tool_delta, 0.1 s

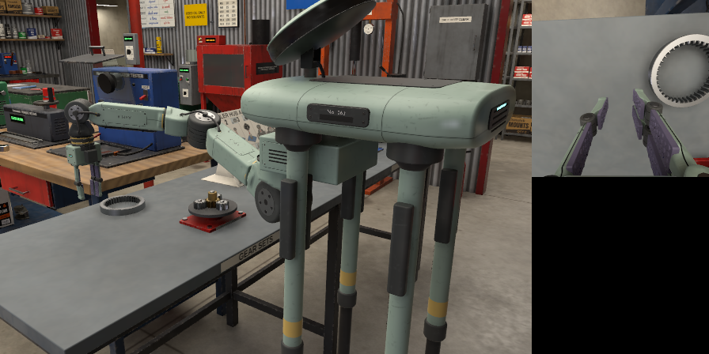R -542 439 1305, 0 100 -1, 63 1 78, 36. Base. Camera 1379, 0 29 96, 100 0 0

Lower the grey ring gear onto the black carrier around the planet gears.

R532542507499501523500 B500500500
